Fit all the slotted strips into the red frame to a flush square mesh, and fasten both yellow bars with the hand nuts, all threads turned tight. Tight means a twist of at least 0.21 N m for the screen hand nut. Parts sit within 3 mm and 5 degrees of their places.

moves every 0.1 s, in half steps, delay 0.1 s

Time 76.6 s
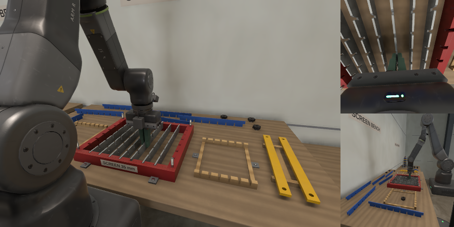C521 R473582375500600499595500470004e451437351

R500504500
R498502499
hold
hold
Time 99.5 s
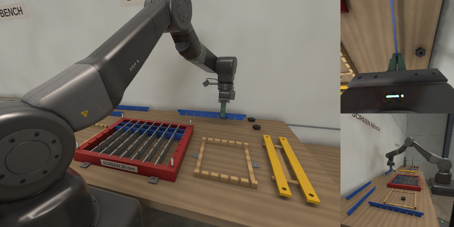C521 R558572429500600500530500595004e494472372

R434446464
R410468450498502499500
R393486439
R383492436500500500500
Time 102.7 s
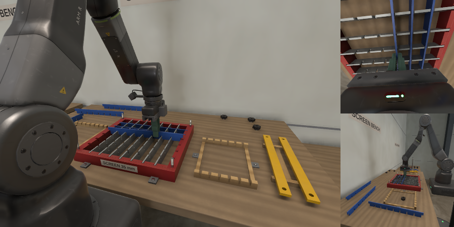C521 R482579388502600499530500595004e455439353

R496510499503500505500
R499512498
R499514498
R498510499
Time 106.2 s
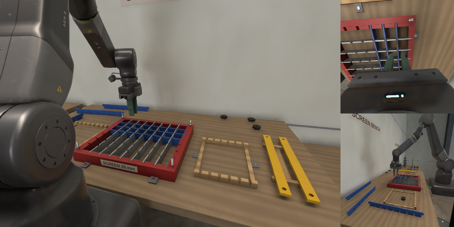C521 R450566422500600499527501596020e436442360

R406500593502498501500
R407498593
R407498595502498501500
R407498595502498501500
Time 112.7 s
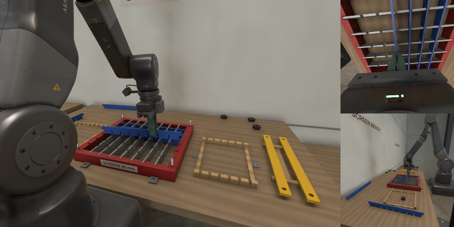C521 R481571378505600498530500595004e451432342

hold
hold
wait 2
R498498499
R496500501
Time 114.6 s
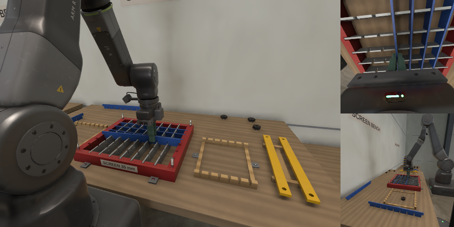C521 R480578378503600499530500595004e453436349

R496512499502500507500
R498510499503500505500
R500512500
R501514498
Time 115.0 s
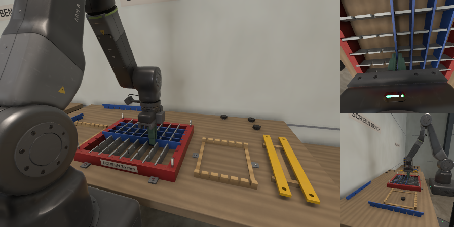C521 R480581378500600500530500595004e455437351

R501510498
R499506498
hold
hold
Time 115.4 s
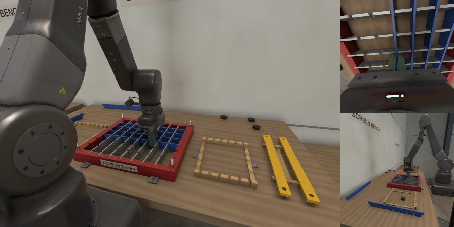C521 R480583378500600500530500595004e455438353

R498504499500500500516
hold
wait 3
R501502498
hold
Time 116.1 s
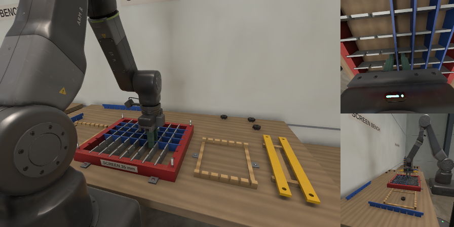C521 R480583378500600500530500595020e455439353

hold
hold
R498486499
R498468499
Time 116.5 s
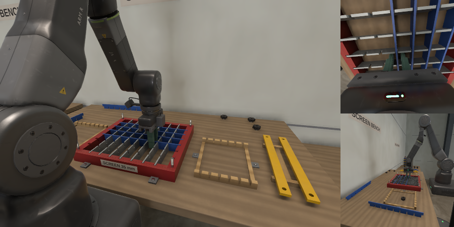C521 R480582378500600500530500595020e455438352

R494446500500502500500
R483432501500506500500
R456436508500516500500
R428450516500526500500
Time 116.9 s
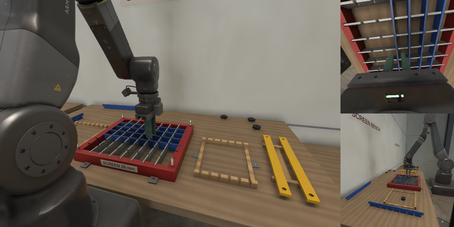C521 R475570379500600501536499593020e449431340

R399472524499536502500
R379490529499544502500
R369500532500548500500
R367500533500548500500
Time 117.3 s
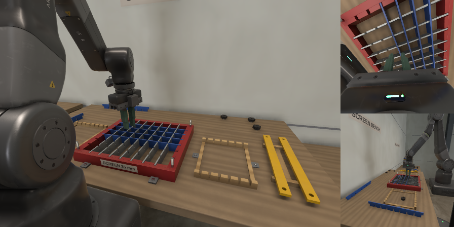C521 R451566386501600500562499578020e437430337

R367500533499548502500
R367500531499548502500
R367500531501548502500
R367500533501550502500
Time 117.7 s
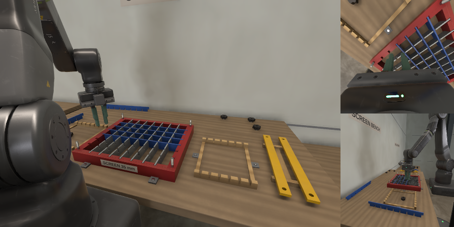C521 R423566393501600500586499552020e425432339

R367502533499550502500
R367502533499548502500
R369500534501548502500
R369500534501548502500
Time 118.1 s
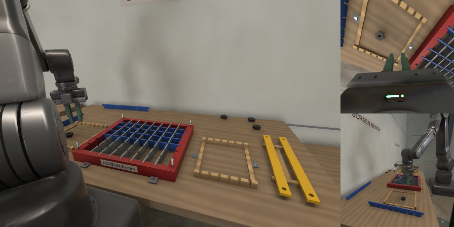C521 R394566400501600500598499518020e412436343

R369500534499548502500
R369502534499548502500
R376508530501546502500
R390514526501542502500
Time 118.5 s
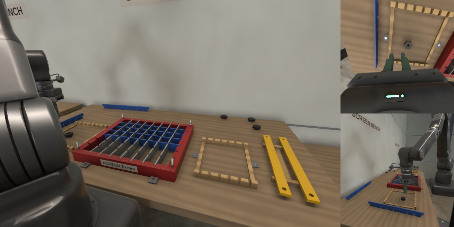C521 R366567407501600500599499483020e397444348

R419528520499532502500
R448540514499520502500
R477540508
R493530502502502501500
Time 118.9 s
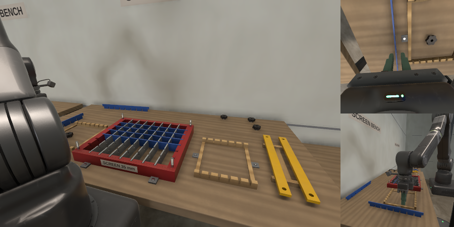C521 R354574411500600499594500467020e388452352

R501516498
hold
hold
hold
hold
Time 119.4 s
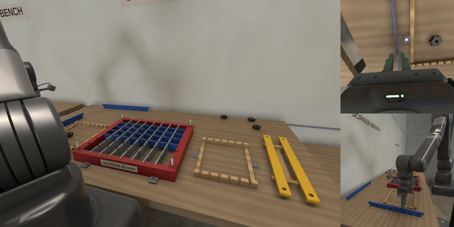C521 R353576411500600500594500467020e387453353

hold
R504498499
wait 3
R501508498
R499520498500502500500
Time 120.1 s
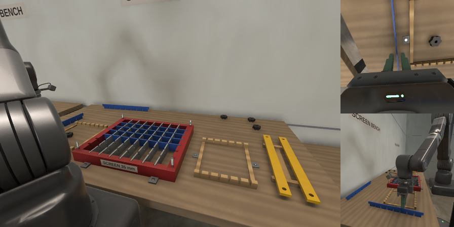C521 R354576411500600500594500467020e387453353

R499528498
R501532498
R502528499
R502520499
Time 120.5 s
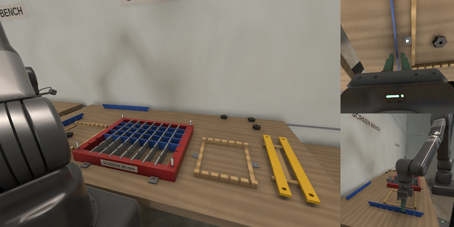C521 R353583411500600500594500466020e385457355

hold
R501502498
R500498500500500500480
hold
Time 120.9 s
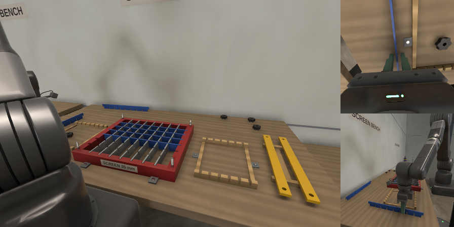C521 R354585411500600500594500466020e384458356

hold
hold
hold
hold
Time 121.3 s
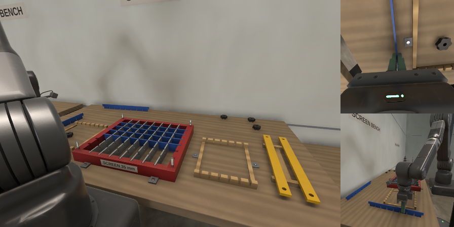C521 R353585411500600500594500466004e384458356

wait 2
R501484498
R501468498
R502440499
R507420498502502501500
R521414492502508501500
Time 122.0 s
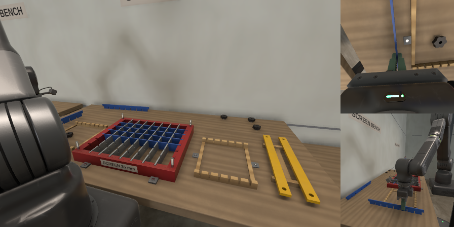C521 R354576411500600500594500466004e389452352

R540424485500518500500
R570448475500530500500
R595470468500542500500
R614486461500552500500
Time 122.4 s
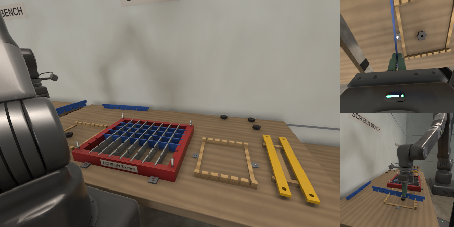C521 R365563407499600499587500450004e400442345

R623494457500556500500
R628498455500558500500
R628498457498558499500
R626496456498556499500
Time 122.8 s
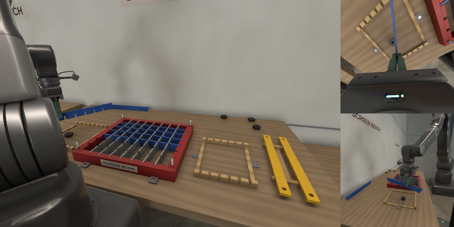C521 R391562398498600499558500419004e414434339

R626496456500556500500
R628498457500558500500
R628498457500558500500
R628498457500558500500
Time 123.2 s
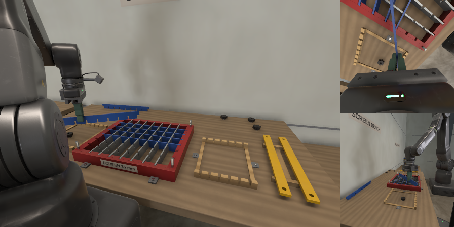C521 R417562389496600499519500402004e427429332

R623500457500556500500
R610508462501550498500
R590518471501540498500
R560530480499526498500
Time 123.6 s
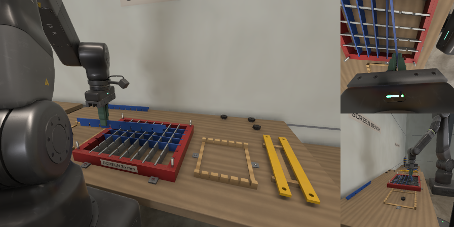C521 R442563380495600501479500402004e436427329

R534536489499514498500
R514532496
R504522499501502498500
R502510501
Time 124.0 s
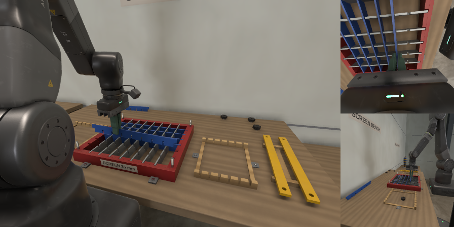C521 R448570378495600502470500405004e437430337

hold
R501498498
hold
hold
hold
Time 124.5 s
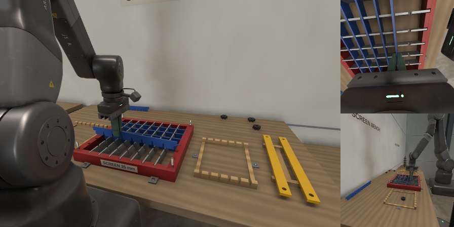C521 R448571378496600502470500405004e437430337

R502500499
R502504499
R502514499
R502520499
R501522498
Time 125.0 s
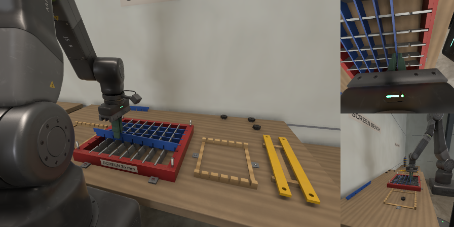C521 R449574378496600502470500405004e437431341

R501520498
R505512497
R509504497499500498500
R507506496499500496500
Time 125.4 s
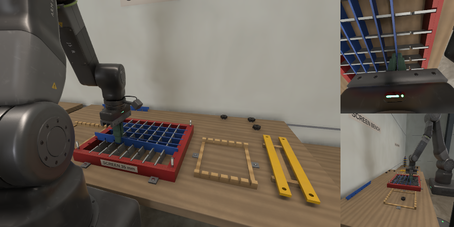C521 R449577378496600502470500405004e437433345

R505510497498500493500
R505512497498500493500
R502512499497500495500
R501514498
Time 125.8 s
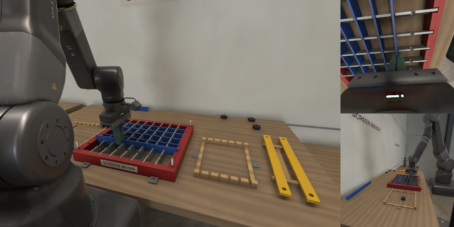C521 R449580378499600500470500405004e436435348

R502514499
R502510499
R502506499
hold
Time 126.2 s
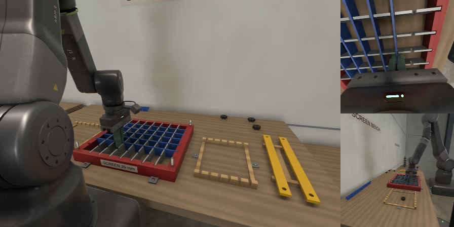C521 R449583378500600499470500405004e435436351

hold
R502502499502500501516
hold
hold
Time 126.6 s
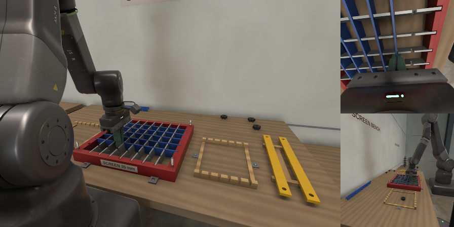C521 R449583378500600500470500405004e435436351

hold
hold
hold
hold
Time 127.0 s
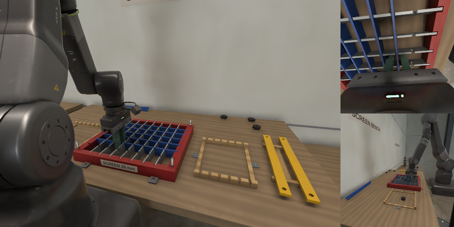C521 R449583378500600500470500405020e435437352

hold
hold
hold
R498500499
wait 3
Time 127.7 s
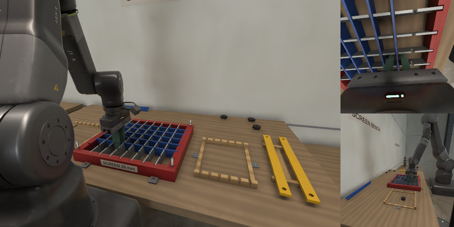C521 R449583378500600500470500405020e435437352

R501484498
R501466498
R496444505
R492430519
R482436547
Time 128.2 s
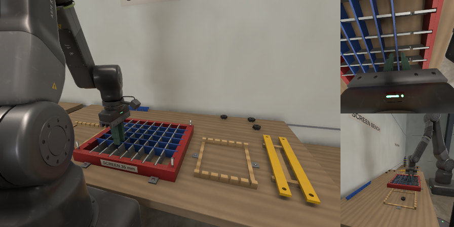C521 R449574379500600500470500405020e436431340

R473454577502498501500
R462478608502498499500
R455494624502498499500
R450500633504498499500
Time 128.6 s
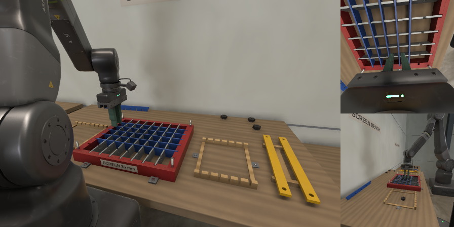C521 R442566397501600502470502404020e433433345

R450500633
R452498632506498500500
R452498632
R452498632506498500500
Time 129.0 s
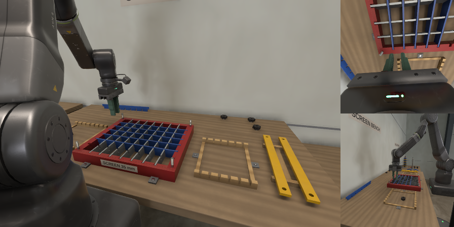C521 R432566426501600504472504404020e427443361

R450500631
R450500631505498497500
R452498632507498498500
R452498632
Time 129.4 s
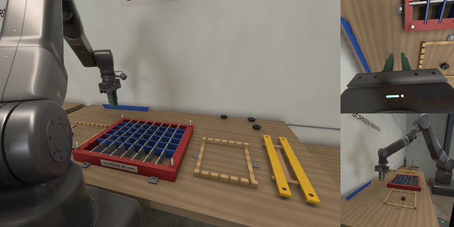C521 R421566455503600507473507404020e421458376

R453498630506500500500
R455502624506498500500
R459506615506498500500
R470522593
